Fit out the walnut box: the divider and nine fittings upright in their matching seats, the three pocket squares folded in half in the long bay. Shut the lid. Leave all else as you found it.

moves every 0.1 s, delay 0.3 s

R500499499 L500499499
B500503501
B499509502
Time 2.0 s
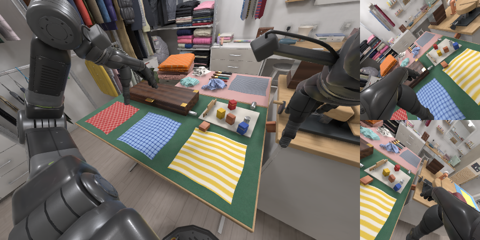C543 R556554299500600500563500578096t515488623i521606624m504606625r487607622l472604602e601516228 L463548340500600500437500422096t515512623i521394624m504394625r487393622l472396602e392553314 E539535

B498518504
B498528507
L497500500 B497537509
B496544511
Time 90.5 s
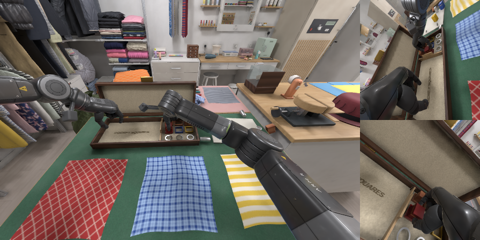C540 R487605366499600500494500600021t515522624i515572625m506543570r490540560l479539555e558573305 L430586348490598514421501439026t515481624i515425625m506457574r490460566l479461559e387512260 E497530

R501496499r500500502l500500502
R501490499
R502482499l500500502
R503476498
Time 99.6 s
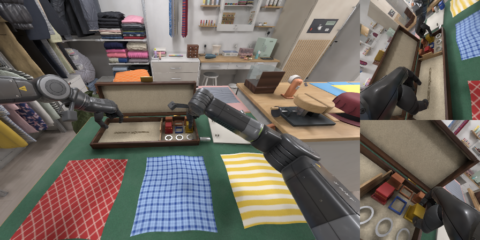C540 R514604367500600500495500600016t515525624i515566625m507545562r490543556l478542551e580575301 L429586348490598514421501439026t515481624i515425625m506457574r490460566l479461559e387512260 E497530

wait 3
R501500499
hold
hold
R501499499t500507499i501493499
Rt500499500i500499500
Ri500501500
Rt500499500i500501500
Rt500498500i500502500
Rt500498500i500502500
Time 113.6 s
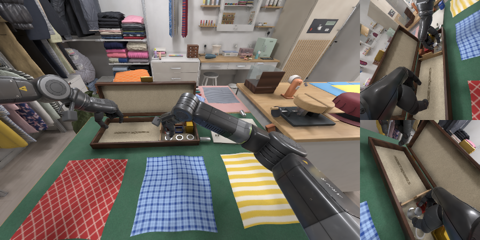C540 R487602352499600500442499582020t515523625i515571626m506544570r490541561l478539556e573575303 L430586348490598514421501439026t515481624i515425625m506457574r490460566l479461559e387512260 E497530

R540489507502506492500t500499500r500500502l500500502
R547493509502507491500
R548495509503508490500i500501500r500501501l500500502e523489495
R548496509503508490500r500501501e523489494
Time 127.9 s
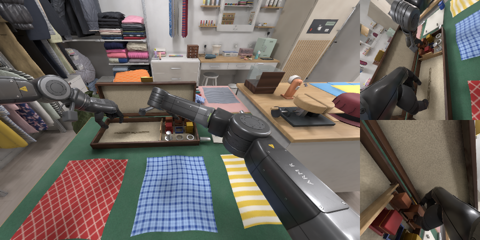C540 R498600380546588510489494599010t515530624i516563625m507545563r490542556l478542551e545560307 L430586348490598514421501439026t515481624i515425625m506457574r490460566l479461559e387512260 E497530

hold
R502498499
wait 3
R502499499
R503501499500501500500
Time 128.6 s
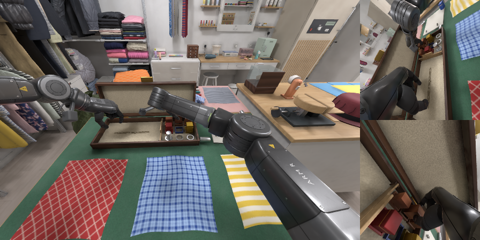C540 R498600380546588510489494599010t515530624i516563625m507545563r490542556l478542551e545560306 L430586348490598514421501439026t515481624i515425625m506457574r490460566l479461559e387512260 E497530

R503502499
R503502500500501500500
R503502500
R502503499
R501503499
R501503499
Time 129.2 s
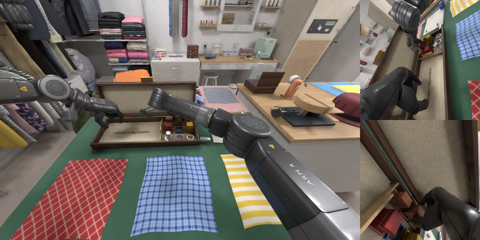C540 R499601380546588510490494599010t515530624i516563625m507545563r490542556l478542551e545561306 L430586348490598514421501439026t515481624i515425625m506457574r490460566l479461559e387512260 E497530

R501503499
R501503499
R501503499
R501503499
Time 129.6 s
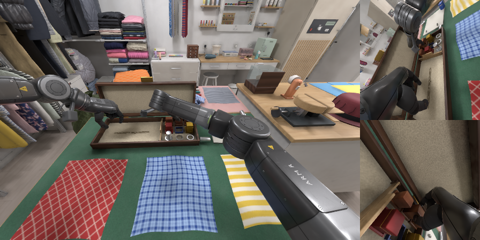C540 R499603380546588510491494599010t515530624i516563625m507545563r490542556l478542551e545562306 L430586348490598514421501439026t515481624i515425625m506457574r490460566l479461559e387512260 E497530

R501502499e499498500
hold
hold
hold
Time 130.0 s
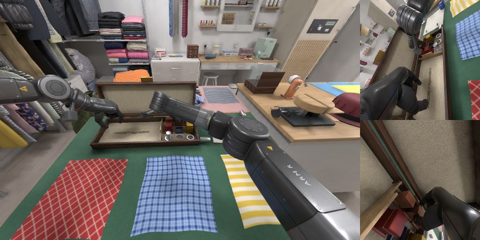C540 R499605380546588510491494599010t515530624i516563625m507545563r490542556l478542551e545563306 L430586348490598514421501439026t515481624i515425625m506457574r490460566l479461559e387512260 E497530

Rt502515496i502486496r500501500
R501498499t501505499i501495499
Rt500499500i500501500r500499500
Rt500499500i500501500r500499500
Rt500498500i500502500
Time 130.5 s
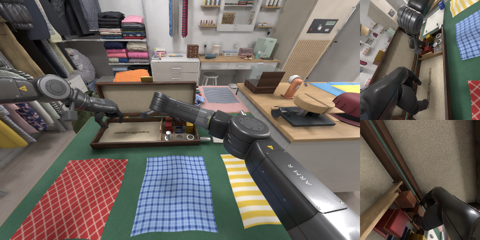C540 R499605380546588510491494599010t515530624i516563625m507545563r490542556l478542551e545562306 L430586348490598514421501439026t515481624i515425625m506457574r490460566l479461559e387512260 E497530

Rt500498500i500502500
Rt500496500i500503500
Rm500499502r500500501l500499501
Ri500502500m500499505r500499504l501497503
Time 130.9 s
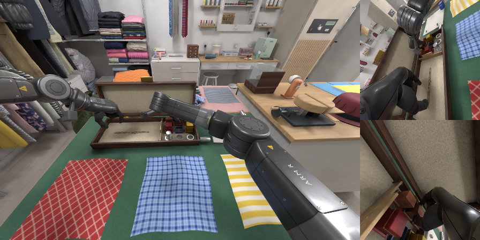C540 R499605380546588510491494599013t515528625i516566626m507545563r490542556l478542551e545562306 L430586348490598514421501439026t515481624i515425625m506457574r490460566l479461559e387512260 E497530

R501496498m500500506l500499504
R501490498m499500506r500499507l501498504
R502482499500501501500m499500505l500499505
R503476499i499501500m500500502r500500504
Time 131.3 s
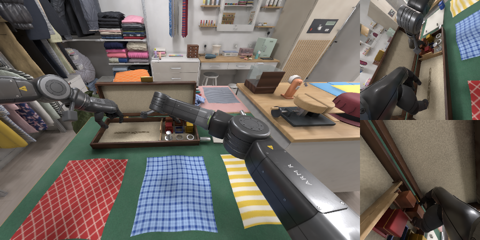C540 R499605380546588510491494599018t515524625i516568626m507544565r490541557l478541552e545562306 L430586348490598514421501439026t515481624i515425625m506457574r490460566l479461559e387512260 E497530

R510475496500502504500m500500502r500500502l500501503
R522479491499503509500m500500502r500500502l501500502
R534485488498505514500m500499503
R539490486498505516500
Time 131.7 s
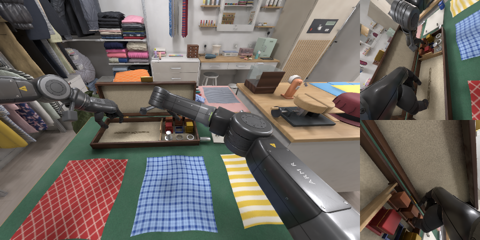C540 R499599380546588509491494599018t515524625i516569626m506544571r490540564l478539558e546559307 L430586348490598514421501439026t515481624i515425625m506457574r490460566l479461559e387512260 E497530

R540492484498506517500e554506495
R540492484497506517500
R541492484497506517500
R542493484497506516500
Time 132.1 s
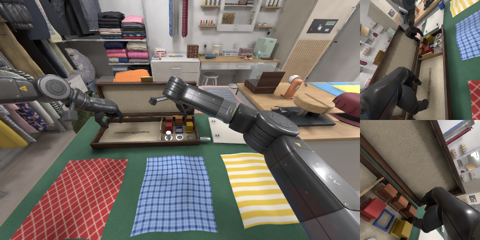C540 R510592375530595506498494600018t515524625i515570626m506543574r490540566l479539560e564559307 L430586348490598514421501439026t515481624i515425625m506457574r490460566l479461559e387512260 E497530

R544495485498506512500t500499500i500501500
R547498485499506508500
R548501485499506504500t500498500i500501500e539503478
R550502485499506501500e538500476
